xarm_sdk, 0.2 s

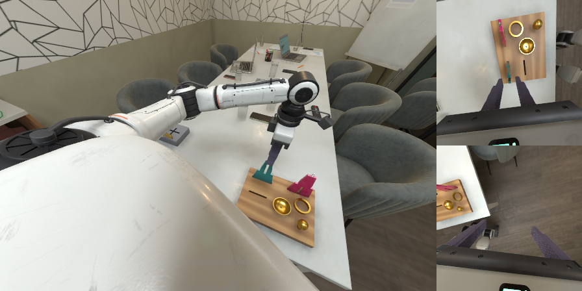R 465 -345 343, 0 0 -100, 0 -100 0, 128. L 488 177 181, 0 0 -100, -92 -40 0, 36. Base. Head 48 47. Camera 123 59 597, 46 51 -73, 75 -67 0
right.set_servo_cartesian([464.9, -344.6, 342.5, -180.0, 0.0, -0.1])
right.set_gripper_position(850)
left.set_servo_cartesian([488.2, 177.1, 181.1, 180.0, 0.1, -66.7])
left.set_gripper_position(237)
base.move(0.0, 0.0, 0.0)
head.move(48.3, 46.8)

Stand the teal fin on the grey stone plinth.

left.set_servo_cartesian([488.0, 178.0, 163.1, 179.9, 0.1, -66.7])
